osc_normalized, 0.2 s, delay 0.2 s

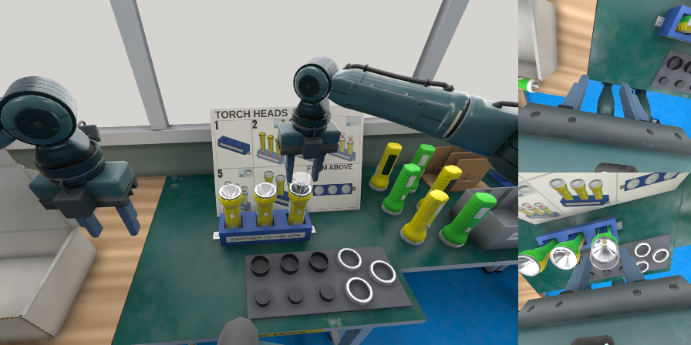R 510 -129 202, -1 0 -100, 1 -100 0, 46. L 379 216 221, 0 0 -100, -1 -100 0, 52. Base. Head -4 40. Camera 114 -6 550, 76 -5 -64, -7 -100 0

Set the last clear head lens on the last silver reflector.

[-0.002, 0.001, -0.062, 0.000, 0.000, 0.000, 0.20, 0.000, 0.000, 0.000, 0.000, 0.000, 0.000, 0.06, 0.000, 0.000, 0.000, 0.000, 0.000]
